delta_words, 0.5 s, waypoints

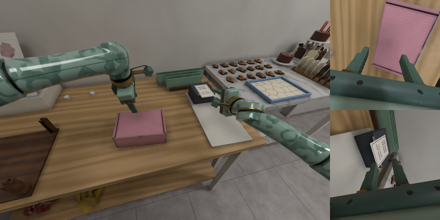R 244 382 502, -19 34 92, -8 -94 33, 30. L -122 340 400, 6 96 28, 13 27 -95, 66. Base. Head -8 44. Camera 1319, 0 69 72, 100 0 0

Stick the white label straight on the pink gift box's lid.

R left 4 down 40 away 27 tipaway 15 cw 1 tipleft 4 L away 1 B500500500
